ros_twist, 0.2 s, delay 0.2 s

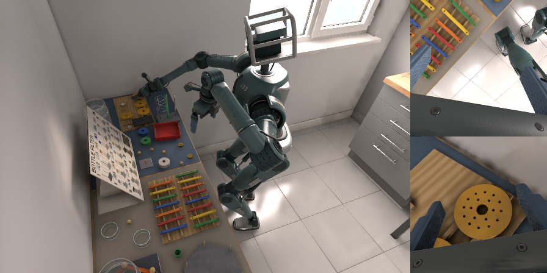R 737 -352 33, 78 -28 -56, -33 -94 0, 88. L 303 287 340, 13 -11 -99, -64 -77 0, 110. Base. Camera 307 1041 979, -1 -72 -69, -100 0 2

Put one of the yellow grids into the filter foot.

right_twist: {linear: {x: 0.001, y: 0.000, z: -0.003}, angular: {x: 0.00, y: 0.00, z: 0.00}}
right_gripper: {position: 0.088}
left_twist: {linear: {x: 0.000, y: 0.000, z: 0.000}, angular: {x: 0.00, y: 0.00, z: 0.00}}
left_gripper: {position: 0.110}
cmd_vel: {linear: {x: 0.000, y: 0.000}, angular: {z: 0.00}}
